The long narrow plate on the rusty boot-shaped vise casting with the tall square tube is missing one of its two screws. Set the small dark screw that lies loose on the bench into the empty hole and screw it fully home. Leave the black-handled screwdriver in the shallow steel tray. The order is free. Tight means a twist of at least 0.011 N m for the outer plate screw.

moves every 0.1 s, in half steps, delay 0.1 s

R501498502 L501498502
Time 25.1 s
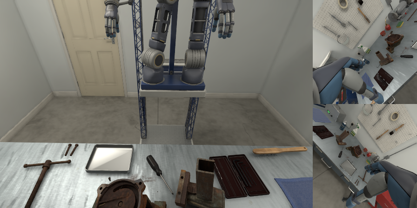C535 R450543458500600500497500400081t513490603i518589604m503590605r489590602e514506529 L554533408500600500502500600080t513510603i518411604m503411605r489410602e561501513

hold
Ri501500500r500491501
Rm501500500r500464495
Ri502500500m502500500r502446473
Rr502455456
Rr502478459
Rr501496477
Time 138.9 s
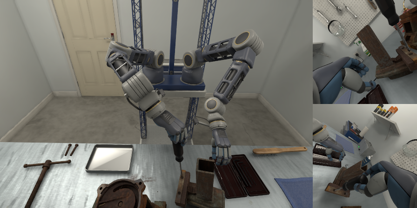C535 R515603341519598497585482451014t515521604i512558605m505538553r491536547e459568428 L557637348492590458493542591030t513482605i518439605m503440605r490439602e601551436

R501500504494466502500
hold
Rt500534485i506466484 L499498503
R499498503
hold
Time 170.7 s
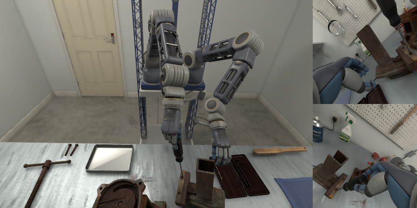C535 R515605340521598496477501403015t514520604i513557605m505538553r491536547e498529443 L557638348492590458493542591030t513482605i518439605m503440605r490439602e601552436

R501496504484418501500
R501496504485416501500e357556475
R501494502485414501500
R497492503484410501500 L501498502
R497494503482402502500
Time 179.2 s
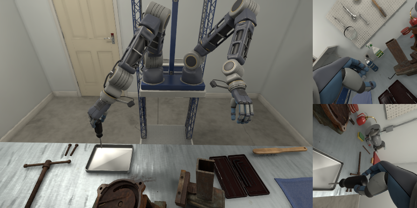C535 R437616378470593522442500419017t513519604i512559606m505537556r491535550e499526447 L575603367492590458493542591030t513482605i518439605m503440605r490439602e602521470

hold
hold
R501498502
hold
R499500503
R492512502501496502500
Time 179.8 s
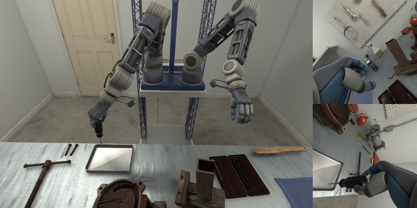C535 R437616378470593522442500419017t513519604i512559606m505537556r491535550e499526447 L575603367492590458493542591030t513482605i518439605m503440605r490439602e602521470

R485524505501494502500
R483526506501494502500
R487522504500496500500
R505516496497498497500
R525514486496500493500
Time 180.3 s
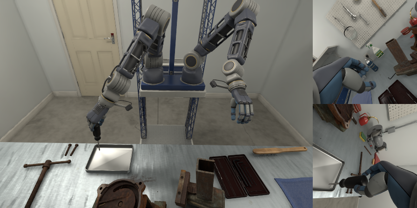C535 R434622378469593520445500416017t513519604i512559606m505537556r491535550e499529444 L575603367492590458493542591030t513482605i518439605m503440605r490439602e602520470

R543524476492500488500
R553534468491500484500
R557544467490500482500
R556550465487500481500
R553558468485500480500
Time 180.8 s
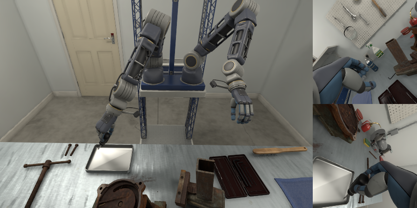C535 R448632369482598512445500416017t513519604i512559606m505537556r491535550e499533440 L575603367492590458493542591030t513482605i518439605m503440605r490439602e602521470

R546564472485500480500
R539570477487500481500
R532574481490500482500
R525574486491500486500
R518568490493500492500
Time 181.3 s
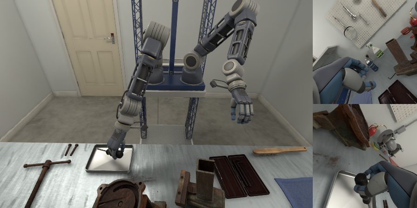C535 R458652362498600502445501417017t513519604i512559606m505537556r491535550e499544432 L575603367492590458493542591030t513482605i518439605m503440605r490439602e602520470

R511554496496500495500
R506538498
R502524499
R503516501
R503512501
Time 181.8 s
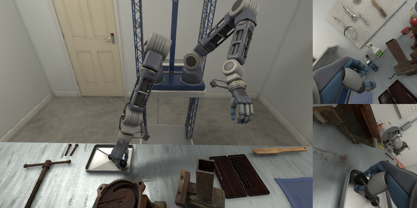C535 R460662361500600500445500417017t513519604i512559606m505537556r491535550e500552427 L575603367492590458493542591030t513482605i518439605m503440605r490439602e602520470

R501510502
R501504502
R501500502
hold
hold
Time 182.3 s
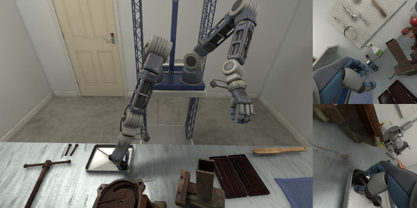C535 R460664361500600500445500417017t513519604i512559606m505537556r491535550e501554427 L575603367492590458493542591030t513482605i518439605m503440605r490439602e602520470

R499500503
Rt500504500i500495499m500500501
R499500503t500501500i500498500m500500501
Rt500499500i500501500m500500499
Rt500497500i500504500m500500499
Rt500495500i500505500
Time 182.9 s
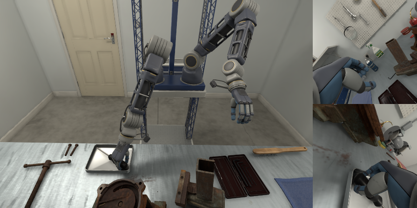C535 R460664361500600500445500417018t513518605i512560606m505537556r491535550e501554427 L575603367492590458493542591030t513482605i518439605m503440605r490439602e602521470

hold
Rt500499500i500504500m500500502r500500501
Ri500504500
Rt500501500
hold
R501496502
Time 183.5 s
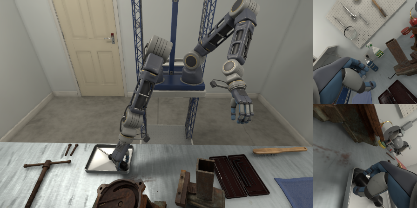C535 R460664361500600500445500417024t513515605i512566606m505537558r491535551e501554427 L575603367492590458493542591030t513482605i518439605m503440605r490439602e602521470

R501478502
R499458504i500499500
R499434509i500498500m500500502r500499502
R499418517t500494500i500504500m500500503r500499503
R502408531t500488500i500510500m500500504r500499503
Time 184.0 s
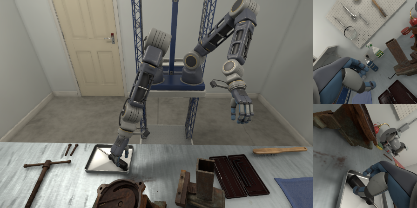C535 R460652362500600500445500417025t512514605i512566606m505537559r491534553e499544432 L575603367492590458493542591030t513482605i518439605m503440605r490439602e602520470

R500408540r500500502
R501414542r500500502
R500426540
R502444531
R501460523
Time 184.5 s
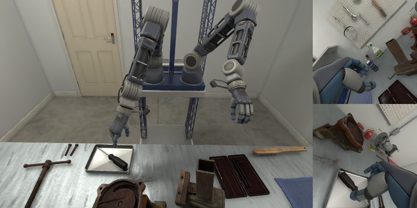C535 R461631372500600500445500417041t512503605i512576606m505537562r491534556e498527446 L575603367492590458493542591030t513482605i518439605m503440605r490439602e602521470

R500478513
hold
hold
hold
hold
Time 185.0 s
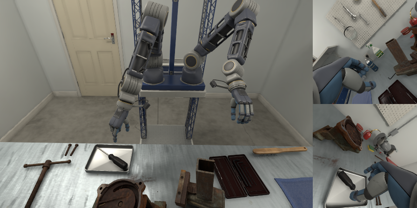C535 R461629373500600500445500417041t512503605i512576606m505537562r491534556e498525448 L575603367492590458493542591030t513482605i518439605m503440605r490439602e602521470

hold
hold
hold
hold
hold
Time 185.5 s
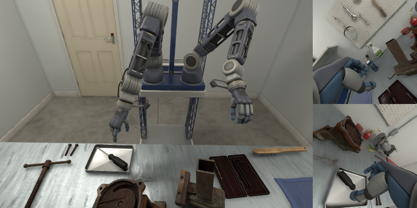C535 R461629373500600500445500417041t512503605i512576606m505537562r491534556e498525448 L575603367492590458493542591030t513482605i518439605m503440605r490439602e602521470

done
